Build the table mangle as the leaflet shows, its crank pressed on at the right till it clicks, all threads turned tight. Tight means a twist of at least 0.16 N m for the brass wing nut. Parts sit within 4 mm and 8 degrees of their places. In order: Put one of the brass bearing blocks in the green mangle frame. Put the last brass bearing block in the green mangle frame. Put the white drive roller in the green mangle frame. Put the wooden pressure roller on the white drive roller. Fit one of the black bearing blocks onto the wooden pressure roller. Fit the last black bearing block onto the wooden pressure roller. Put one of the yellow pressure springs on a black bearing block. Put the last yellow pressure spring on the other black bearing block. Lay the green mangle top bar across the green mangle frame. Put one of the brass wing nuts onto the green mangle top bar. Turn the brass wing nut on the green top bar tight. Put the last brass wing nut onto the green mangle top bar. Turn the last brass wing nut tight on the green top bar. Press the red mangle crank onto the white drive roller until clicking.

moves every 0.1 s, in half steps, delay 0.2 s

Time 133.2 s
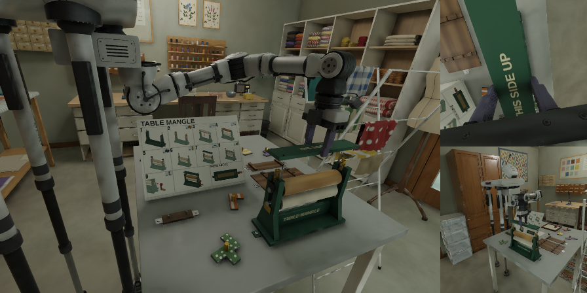C523 R573562388500600501536500407054e518508461

hold
hold
R502500499
R502506499
R502508499
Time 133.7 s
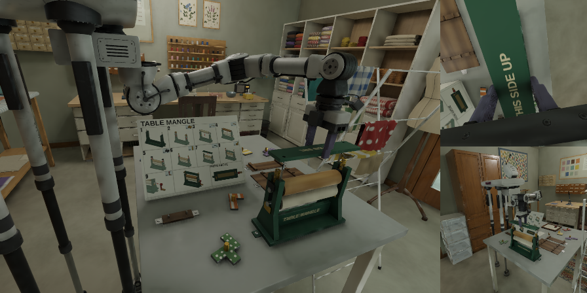C523 R573562388500600500536500407054e519509460

R500508500
R501506502
R501506502
R502504504
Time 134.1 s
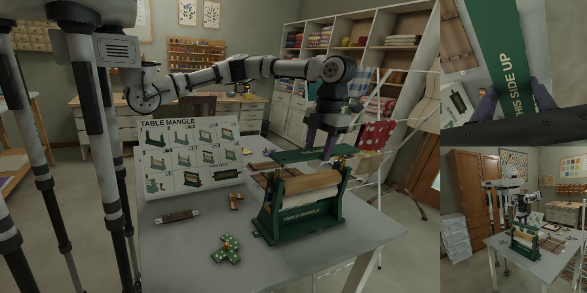C523 R574564388500600500536500407054e519510460

R501502502
R501502502
R500504500
hold
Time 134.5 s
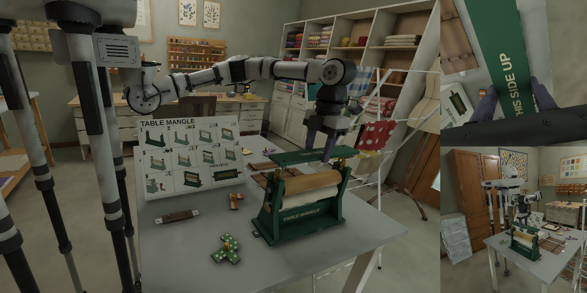C523 R574566388500600500536500407054e519510460

hold
hold
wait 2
R497506499
R496512497
